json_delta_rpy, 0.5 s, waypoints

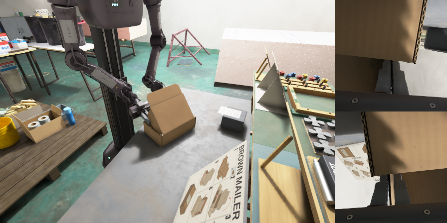R 413 -97 94, 97 -11 -20, 12 99 4, 8. L 428 110 96, 98 -2 -20, 1 100 -5, 2. Base. Camera 951 -504 605, -59 58 -56, 70 71 0

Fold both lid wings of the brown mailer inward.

{"right": {"position": {"x": -46.8, "y": 11.7, "z": 18.9}, "rotation": {"roll": -0.8, "pitch": 0.7, "yaw": 2.0}, "grip": 0.41}, "left": {"position": {"x": -0.2, "y": 0.1, "z": 0.1}, "rotation": {"roll": 0.3, "pitch": -0.3, "yaw": 0.1}, "grip": 0.00}, "base": {"forward": 0.1, "left": 0.1, "turn_left": 0.0}}
